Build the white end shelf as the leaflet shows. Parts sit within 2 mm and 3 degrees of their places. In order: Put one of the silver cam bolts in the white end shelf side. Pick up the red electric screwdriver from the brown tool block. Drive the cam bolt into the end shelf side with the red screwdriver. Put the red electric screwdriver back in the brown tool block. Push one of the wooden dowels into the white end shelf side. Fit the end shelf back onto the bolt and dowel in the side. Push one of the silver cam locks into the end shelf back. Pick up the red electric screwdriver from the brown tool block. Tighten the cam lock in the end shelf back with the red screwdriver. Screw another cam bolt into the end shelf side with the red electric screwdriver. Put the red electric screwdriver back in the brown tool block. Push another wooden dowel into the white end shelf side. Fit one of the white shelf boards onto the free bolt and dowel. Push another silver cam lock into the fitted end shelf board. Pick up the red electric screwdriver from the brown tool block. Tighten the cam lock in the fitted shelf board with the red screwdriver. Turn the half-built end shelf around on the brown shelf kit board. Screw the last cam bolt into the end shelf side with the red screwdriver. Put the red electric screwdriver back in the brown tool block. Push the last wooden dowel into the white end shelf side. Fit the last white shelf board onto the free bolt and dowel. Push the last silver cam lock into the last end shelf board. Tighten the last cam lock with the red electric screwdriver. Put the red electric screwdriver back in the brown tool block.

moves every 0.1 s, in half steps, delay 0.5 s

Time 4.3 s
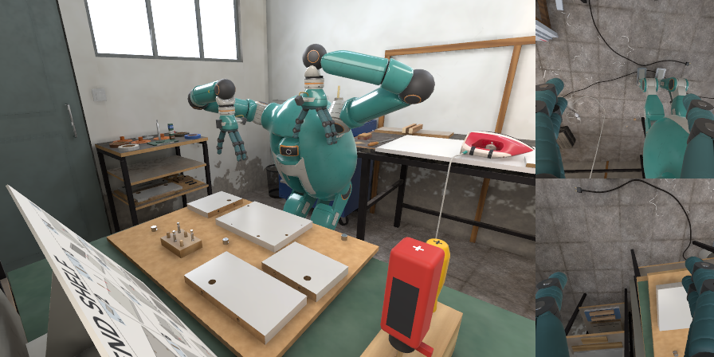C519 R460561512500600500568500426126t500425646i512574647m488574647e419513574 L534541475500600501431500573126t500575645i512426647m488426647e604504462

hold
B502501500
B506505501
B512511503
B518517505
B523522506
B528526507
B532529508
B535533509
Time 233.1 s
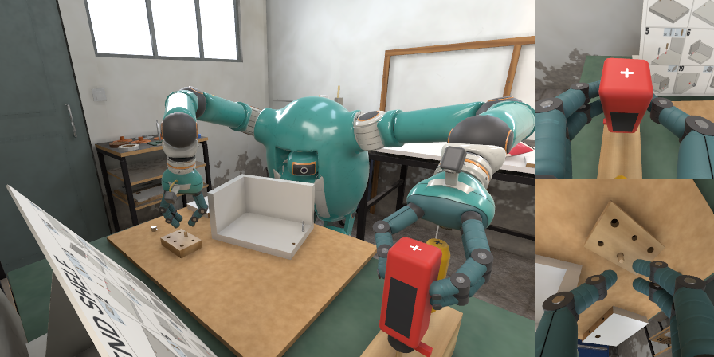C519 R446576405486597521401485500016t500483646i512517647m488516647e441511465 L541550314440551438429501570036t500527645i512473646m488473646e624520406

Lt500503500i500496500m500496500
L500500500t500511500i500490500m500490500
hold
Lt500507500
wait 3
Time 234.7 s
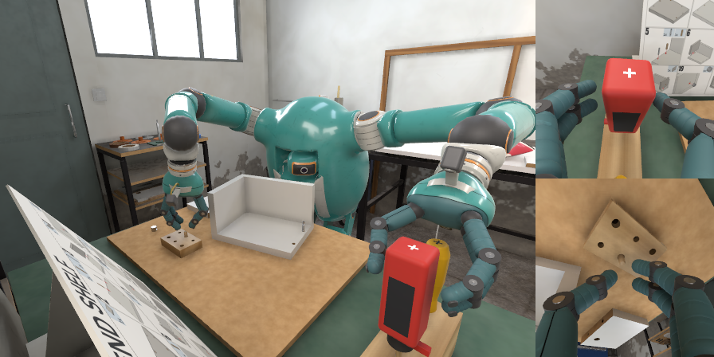C519 R446579405486597521401485499014t500483646i512515647m488515647e440513465 L541550314440551438429501570061t500540645i512461646m488461646e624520406

Rt500504500i500495500m500496500
R500500500t500505500i500494500m500495500
R500502500t500505500i500494500m500495500
Rt500505500i500493499m500495500
Rt500505500m500495500
Rt500500499i500499500m500495500
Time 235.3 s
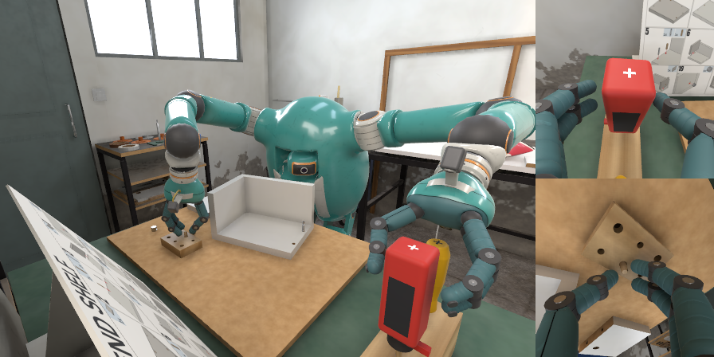C519 R446581405485597520401485499010t500486646i512513647m488513647e440513465 L541550314440551438429501570061t500540645i512461646m488461646e624520406

Rt500503498i500496498m500499499
Rt500506497i500494497m500498498
hold
L500496500
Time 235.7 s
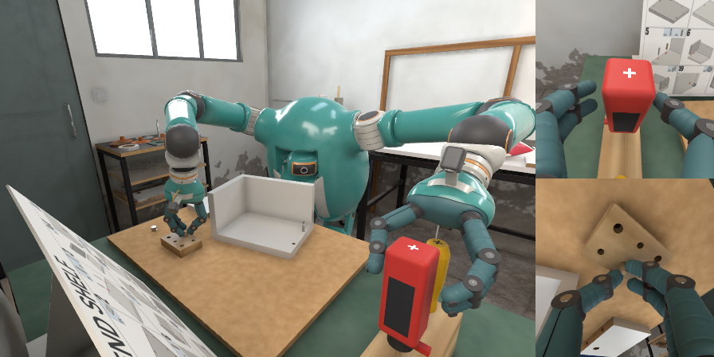C519 R446582405485597520401485499001t500490646i512508647m488508647e439513465 L541550314440551438429501570061t500540645i512461646m488461646e624520406

R500498500i500494498 L500476500
R500494500 L500450500
R500486500i500493497 L500428500
R500480500 L500420500e492476502
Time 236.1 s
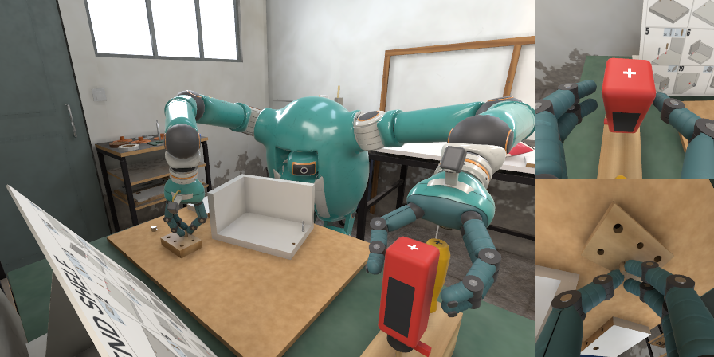C519 R446582405485597520401485499000t500492645i512508647m488505645e439513465 L541550314440551438429501570061t500540645i512461646m488461646e624520406

R500474500 L500428502
R502472498 L502444500
R517470485500496500500 L500470500
R538474470502490500500
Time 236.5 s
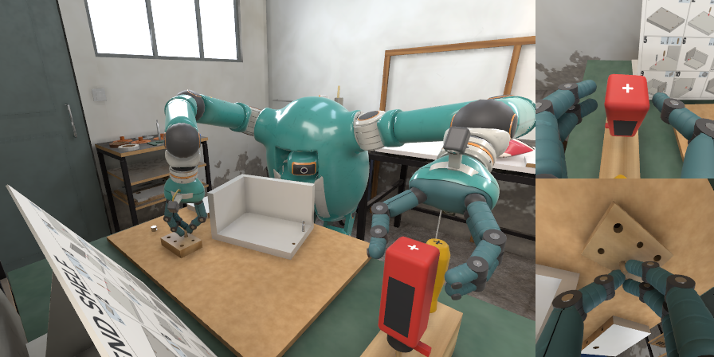C519 R446580405485597520401485499000t500492645i512509647m488505645e440513465 L541541313440551438429501570061t500540645i512461646m488461646e624519406

R568474466502484500500
R592474469500480500500e574494468
R603476476500476502500e577490476
R607482482500470502500e577490480
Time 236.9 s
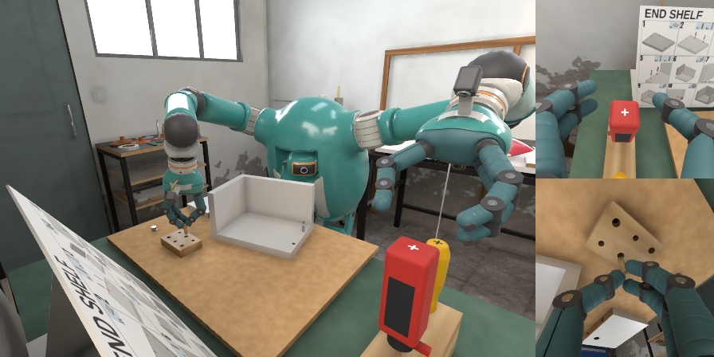C519 R447574404485597520401485498000t500492645i512508647m488505645e442511465 L541529314440551438429501570061t500540645i512461646m488461646e622515406

R609490484500462500500
R609490486500458500500
R608500492500452500500
R604502494500446500500
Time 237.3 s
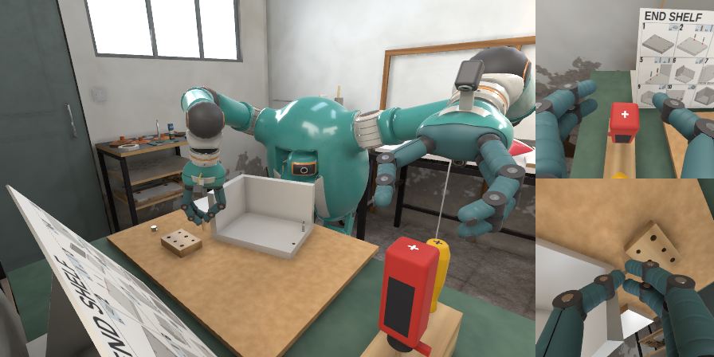C519 R465569397482597518402485484000t500492645i512508647m488505645e457510459 L541529314440551438429501570061t500540645i512461646m488461646e622515406

R590508497500444500500
R578516502500444498500e538494498
R564524505500444498500e520496499
R552530507500446500500e506502500
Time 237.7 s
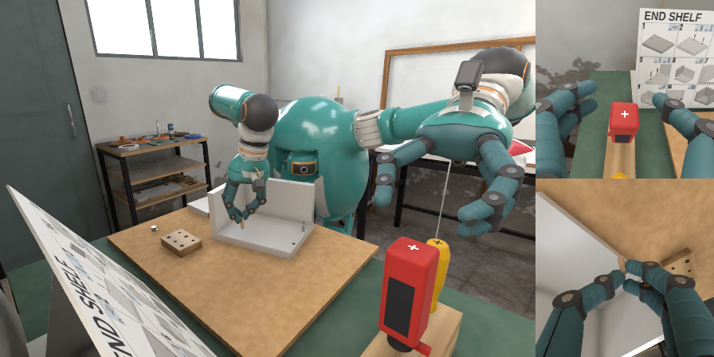C519 R489567394477597512412485454000t500492645i512508647m488505645e472510455 L541529314440551438429501570061t500540645i512461646m488461646e622515406

R534530508500458500500e498506496
R519532509502470500500e492504500
R508518504500484498500e492500500
hold
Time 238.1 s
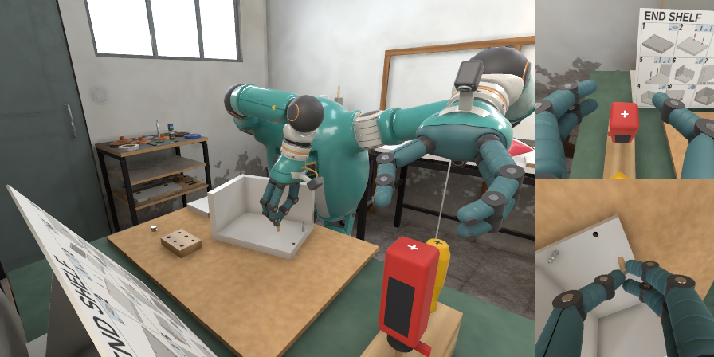C519 R506571394474597502439485422000t500492645i512508647m488505645e480510455 L541530314440552439429501570061t500540645i512461646m488461646e622516406

Rt500503499
hold
R500502500
R500506500496500500500
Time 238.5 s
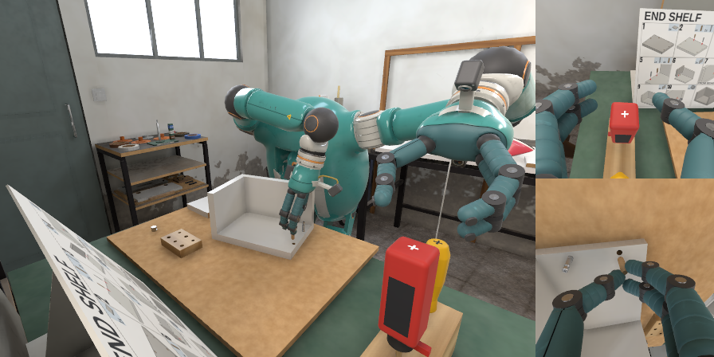C519 R511576395474596496459485410000t500492645i512508647m488505645e480511455 L541529314440551438429501570061t500540645i512461646m488461646e622516406

R500510500492500500500
R500508502
hold
R500506500
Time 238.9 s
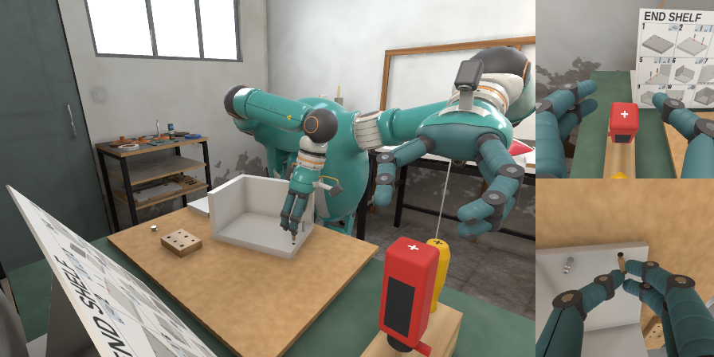C519 R511576395475597496459485410000t500491645i512508647m488505645e479511455 L541529314440551438429501570061t500540645i512461646m488461646e622516406

R498508500
R500506500
R500502500498500500500
hold
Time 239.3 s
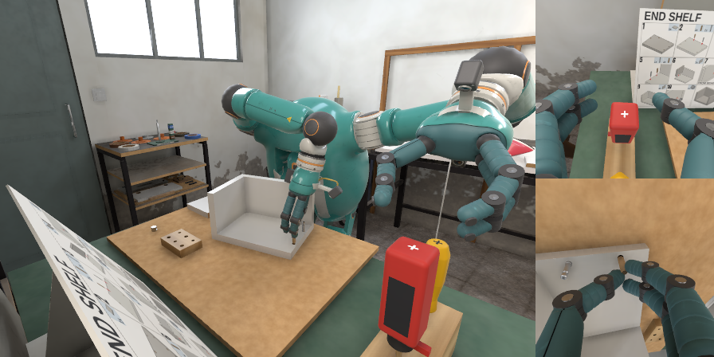C519 R511578395474596492459482411000t500491645i512508647m488505645e478510455 L541529314440551438429501570061t500540645i512461646m488461646e622516406

hold
Rt500503499i500495498
Rt500501499i500498499
Rt500499500i500501500m500501500
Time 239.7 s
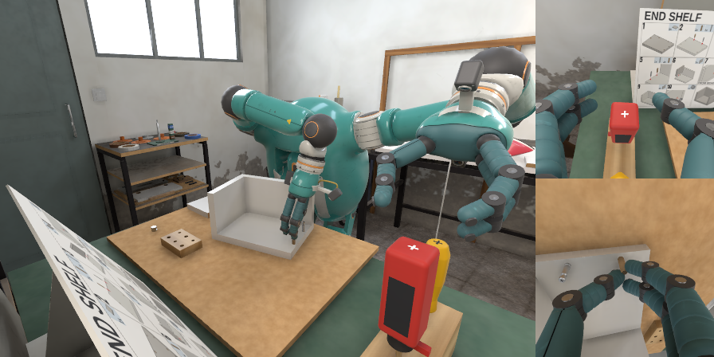C519 R511579395474596491459481411000t500491645i512508647m488505645e478511455 L541529314440551438429501570061t500540645i512461646m488461646e622516406

Rt500498500i500502500m500503500
Rt500496500i500503500m500504500
Rt500495500i500504500m500505500
Rt500494500i500506500m500507501
Rm500507501
Rm500505501
Ri500501499m500503501
hold
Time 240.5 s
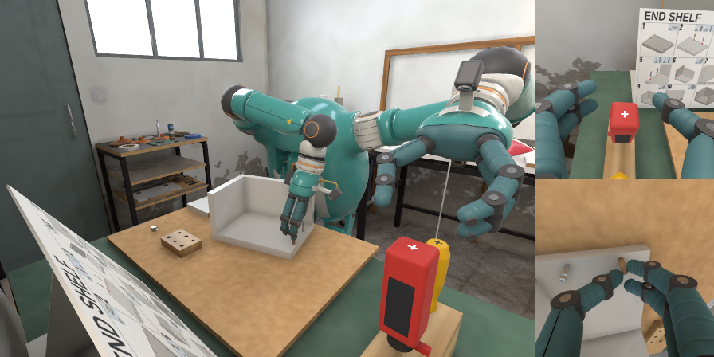C519 R511579395474596491459481411004t500488645i512511647m488508645e477510455 L541529314440551438429501570061t500540645i512461646m488461646e622516406

hold
R500484498m500501500
R500470496500500496500
R497474490497500486500
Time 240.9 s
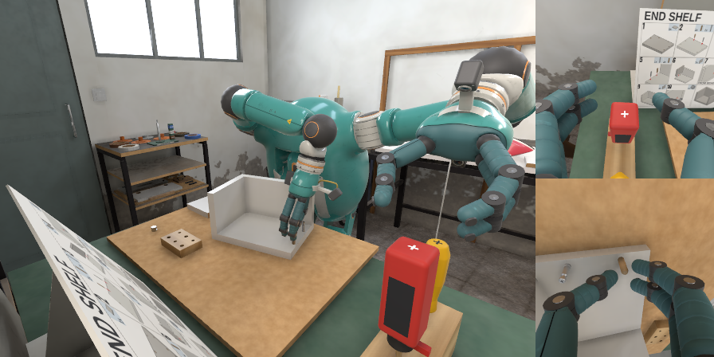C519 R511579395474596491459481411015t500483645i512516647m488515646e477510455 L541529314440551438429501570061t500540645i512461646m488461646e622516406

R495490484495498478500
R493498482493498476500
R495500484493498478500
R497508490
R500514496500500496500
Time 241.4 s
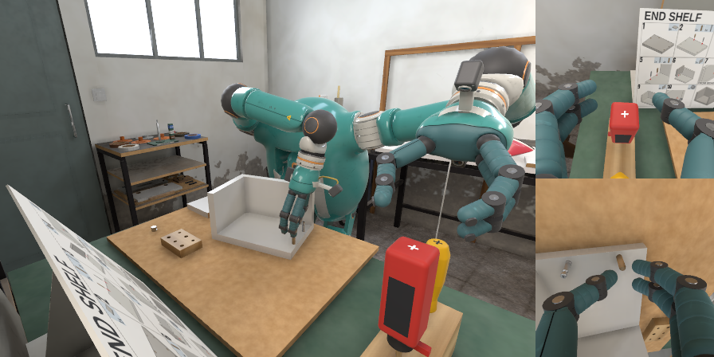C519 R512575394479597491458482411016t500483645i512516646m488516646e475509456 L541529314440551438429501570061t500540645i512461646m488461646e622516406

R502516500500500498500
R500516500
R500518498
R500522498t500498501
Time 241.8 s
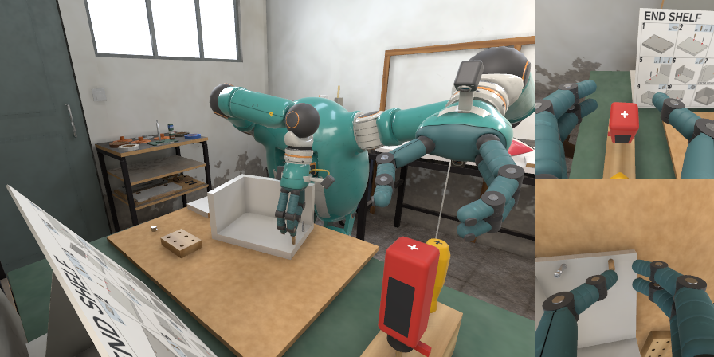C519 R511575391492599486457484411016t500483645i512516646m488516646e468510456 L541529314440551438429501570061t500540645i512461646m488461646e622516406

R500524498
R498526498t500496502e502504498
R498524496t500495503
hold
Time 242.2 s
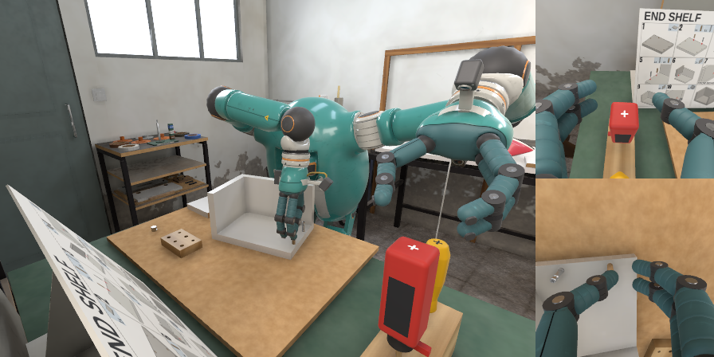C519 R511577391494599486457485411014t500485644i512516646m488516646e467512456 L541529314440551438429501570061t500540645i512461646m488461646e622516406

Rt500494503
Rt500493504
R498518496 Lt500504500i500496500m500496500
R498506496t500492504 Lt500513500i500487500m500487500
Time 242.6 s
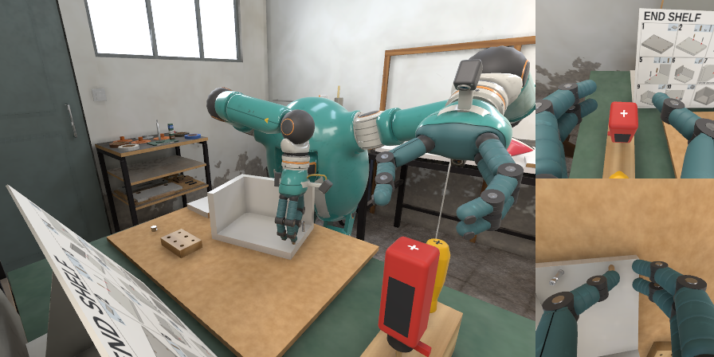C519 R511578391494599486457485411013t500486643i512516646m488516646e467511456 L541529314440551438429501570061t500540645i512461646m488461646e622515406

R498490498t500492504 L498498500t500520500i500480500m500480500
R498472502 L491482511506500496500t500525500i500478500m500478500
R492454506 L480462529510500491500t500516501i500481500m500482500
R471440516t500503498 L461458556513500487500t500510500i500488500m500488500
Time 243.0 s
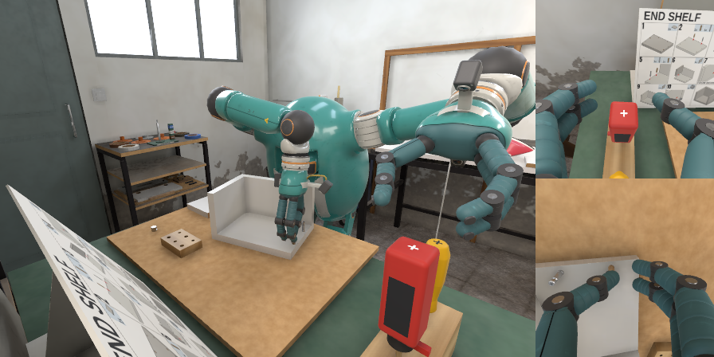C519 R511578391494599486457485411014t500485644i512516646m488516646e467511456 L541529314440551438429501570063t500540645i512461646m488461646e622515406

R445436525500500498500t500505498 L446468577515498485500t500506500
R424442532t500504498e428458536 L438478585515498485500
R412450537e422462542 L435488590515498485500t500501500
R408458539e420472546 L437494591515500485500
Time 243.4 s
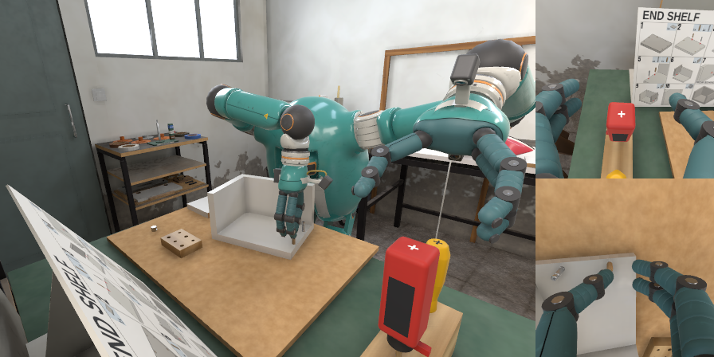C519 R510572391493599486457485411021t500478648i512516646m488516646e466509457 L539525316442555440429501570112t500566646i512436647m488437647e620514405

R406462539e423474552 L437496591513500487500
R404470541 L437504591513500487500
R404472541 L437506591513500487500
R402474541 L437508591513498487500
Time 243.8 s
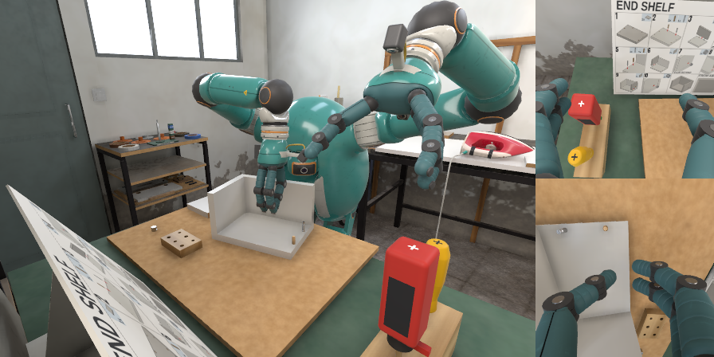C519 R495560398494599486457485411016t500482646i512516646m488516646e452500464 L527521334449567446428500569124t500571646i512430647m488431647e614509403

R402474541 L439510591513498489500e444476493
R402478543 L437512591513500489500e438474495
R402480543 L439514591513500487500
R402482541e453498565 L439518589513500487500
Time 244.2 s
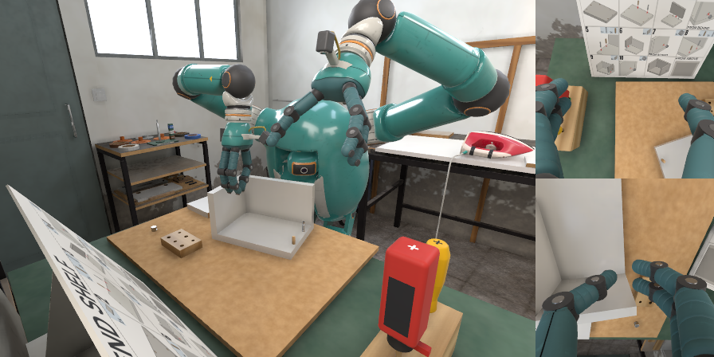C519 R472552408494599486457485411016t500483646i512516646m488516646e435496476 L511521356457578454427501569123t500570646i512431647m488431647e604505401

R400484541e457500566 L437520589513500489500
R402482541e461504566 L439522589513498489500
R400486543e465510562 L439524589513498489500
R400486541e469510560 L439524587511500489500
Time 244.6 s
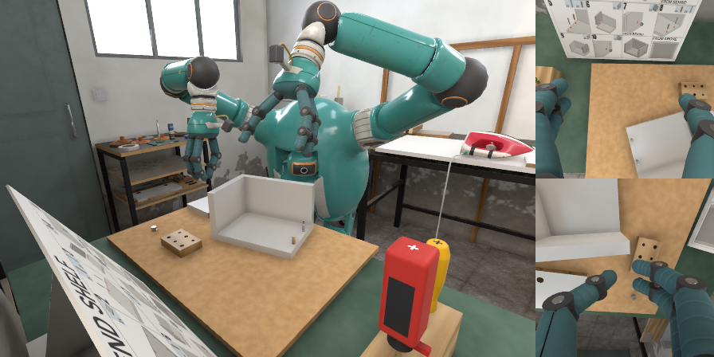C519 R451547417494599486457485411016t500483646i512516646m488516646e422496490 L498524376464585461427500568123t500570646i512431647m488431647e591500399

R400488541e473512558 L439526587511500489500
R402492541e477512553 L441530587513500489500
R402498541e481512549 L440536585513500487500
R402500541 L440538585511500489500
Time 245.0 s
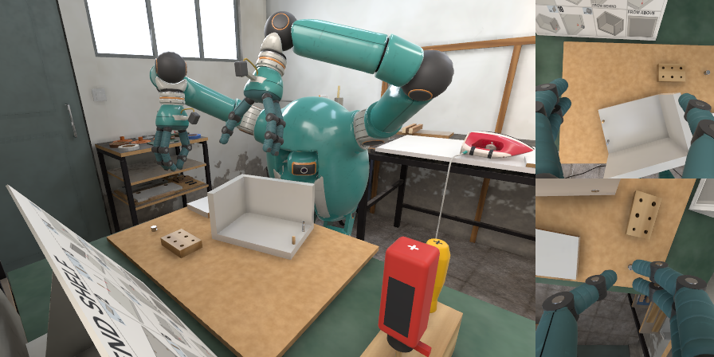C519 R433544425495599486457485411016t500483646i512516646m488516646e413497504 L487528393471590468426500567123t500570646i512431647m488431647e574497400

R408508539 L442544585511498489500
R429514530 L442546583513498489500
R455518520 L444550579513500489500
R478512509 L446556575513500489500
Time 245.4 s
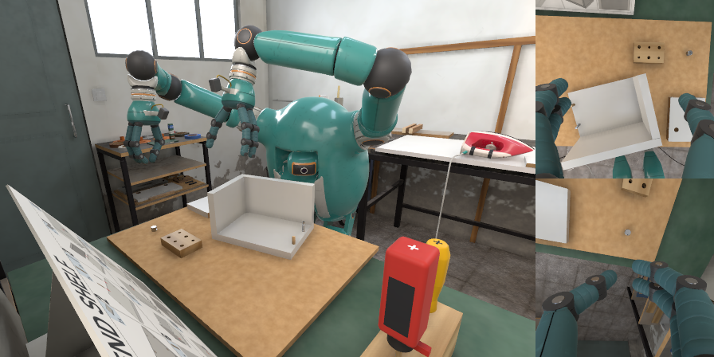C519 R411542435495599486457485411016t500483646i512516646m488516646e408499516 L473534412479595476426500567123t500570646i512431647m488431647e555495405

L448562573511498489500
L452570569511498489500
L457578560511500489500
R500502500 L465588548512500491500
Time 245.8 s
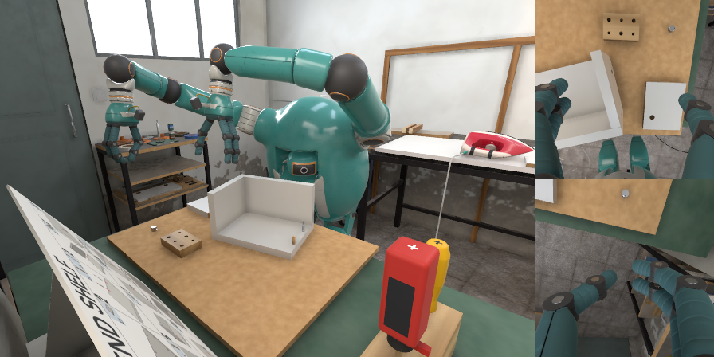C519 R396545442495599486457485411016t500483646i512516646m488516646e405503522 L461544430487598485425501566123t500570646i512431647m488431647e537498413

L472590536512500493500
L483576521508498494500
L491556511506500496500
L498530504
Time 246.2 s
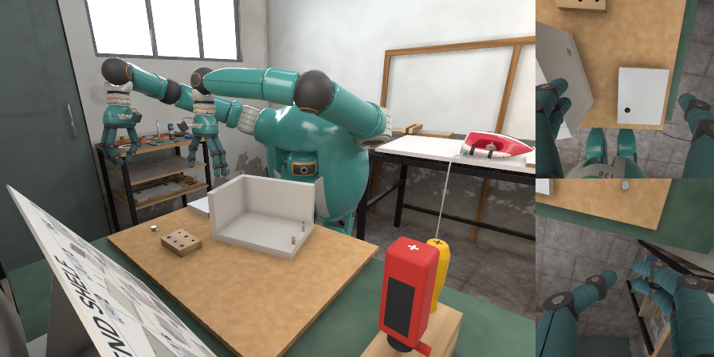C519 R395546442494599486457485411016t500483646i512516646m488516646e405503523 L451559445496600493425501566123t500570646i512431647m488431647e522507422

hold
hold
hold
R500500500 L500516500
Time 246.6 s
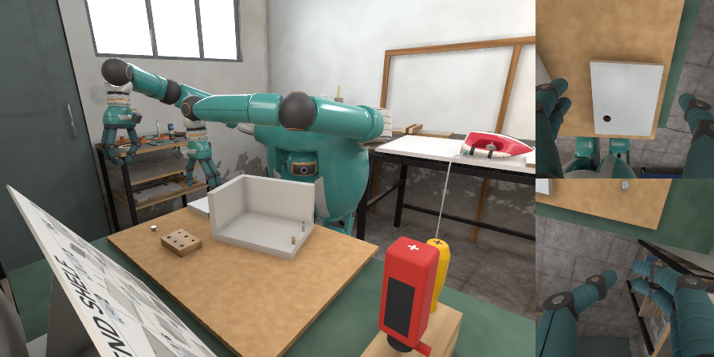C519 R395546442494599486457485411016t500483646i512516646m488516646e405503523 L447576451501600500424501566123t500570646i512431647m488431647e516517425

L500534500
L500540500
L500536500
L500534500
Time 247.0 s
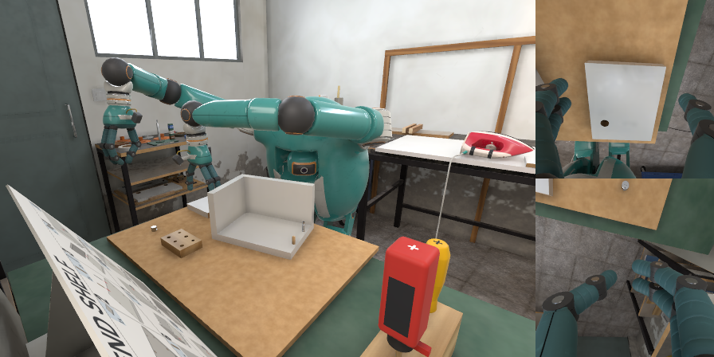C519 R395546442494599486457485411016t500483646i512516646m488516646e405503523 L447576451501600500425501566123t500570646i512431647m488431647e516518424

L500530502
L500518500
hold
hold
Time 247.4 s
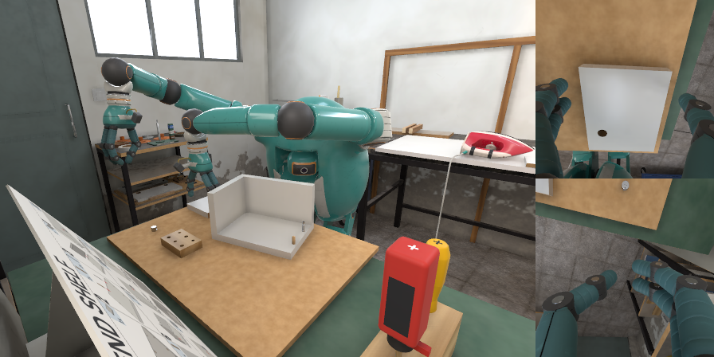C519 R395546442494599486457485411016t500483646i512516646m488516646e405503523 L447585451501600500425501566123t500570646i512431647m488431647e515522424

hold
L500500500500498500500t500492500i500508500m500508500
Lt500488500i500511500m500512500
Li500510500
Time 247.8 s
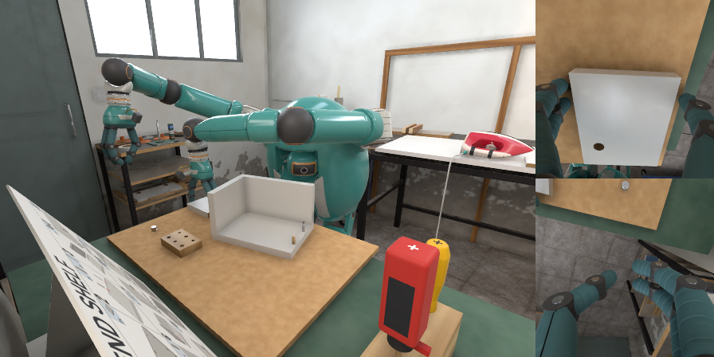C519 R395546442494599486457485411016t500483646i512516646m488516646e405503523 L447588451501600500425501566123t500570646i512431647m488431647e515524424

Lt500495501i500503501m500503501
Lt500481503i500513503m500513503
Lt500467501i500524503m500524503
Lt500465500i500527502m500527502
Lt500463498i500529500m500530500
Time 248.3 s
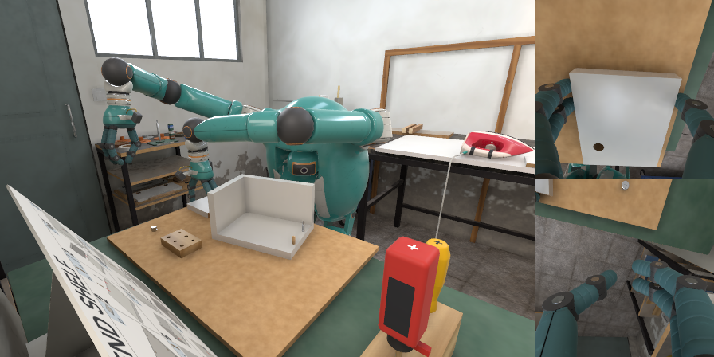C519 R395546442494599486457485411016t500483646i512516646m488516646e405503523 L447588451501600500424501565107t500563646i512439647m488439647e515524424

Li500530500
hold
hold
Rt500491500i500509500m500509500 L500480500t500464498i500528500m500528500
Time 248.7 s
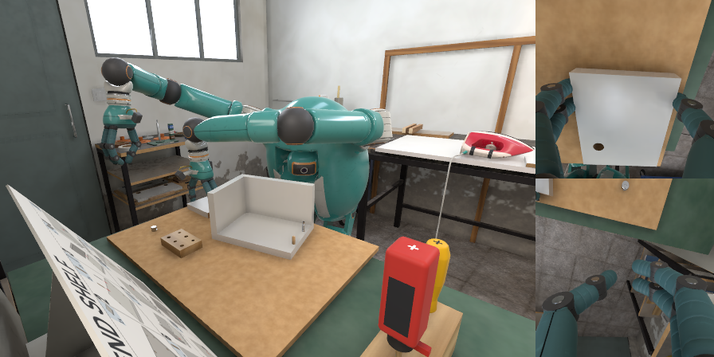C519 R395546442494599486457485411016t500483646i512516646m488516646e405503523 L447588451500600500424500565103t500560646i512440647m488440647e515524423

Rt500490500i500510500m500510500 L500456500
L502432498502500504500t500466499i500526501m500526501
R502498500498498500500 L506416492506500508500t500468499i500525501m500525501
R510494499494488500500 L513404479511500511500t500469500i500524502m500524501e538452470
R520490501488478499500 L520398469515500515500t500471500i500523502m500523501
R542478502482466495500e498496538 L528402456519500519500i500522501m500522501
R564466503476456495500 L531404446521500523500t500472500
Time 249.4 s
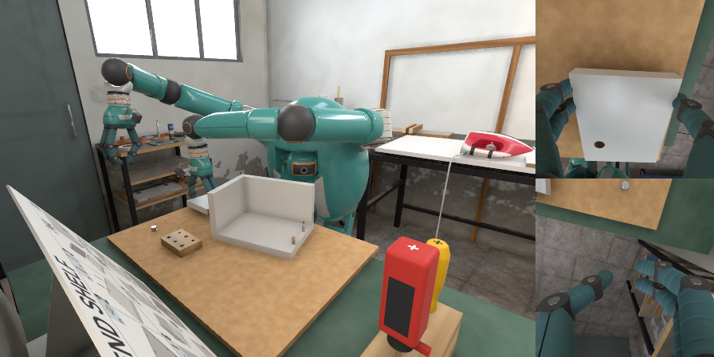C519 R395546442494599486457485411031t500475646i512524646m488523646e405503523 L447582451500600500424500565103t500560646i512440647m488440647e516520423

R582460502474452495500 L535412440521500523500
R590458501476452493500 L541418434521500525500
R592456499476452493500 L544426428523500527500
R594458497476452493500 L546436421528502529500
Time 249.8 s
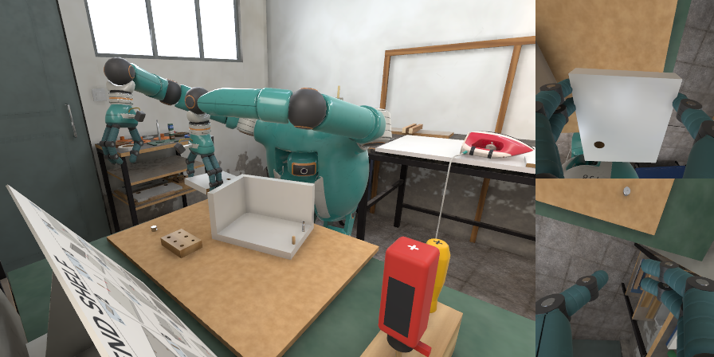C519 R398544442497598479467479408036t500473646i512526646m488526646e405503528 L450562446490599509425487564104t500561646i512440647m488440647e527511414

R598460495476452493500 L548456417530502532500
R598462495474452493500 L548480417530500534500
R598466493474452493500e502496500 L535510440525498527500
R596470491476452493500e501494490 L518530469517500517500
